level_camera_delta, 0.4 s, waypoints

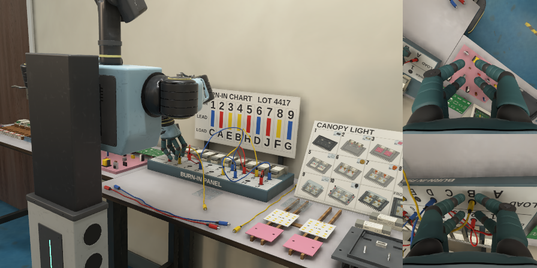R -90 420 1468, 27 96 1, -75 20 63, 15, tips 19 -15 131, 19 16 131, -19 17 131, -19 -17 131. L -362 271 1507, 0 98 -21, -100 0 1, 16, tips 19 16 131, 19 -16 131, -19 -16 131, -19 16 131. Base. Camera 504, 1 22 98, 100 -3 0

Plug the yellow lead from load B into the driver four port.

R504420496500500500501t500500500i500500500m500500500r500500500 L504501497499500500499t500500500i500501500m500500500r500500500 B500500500
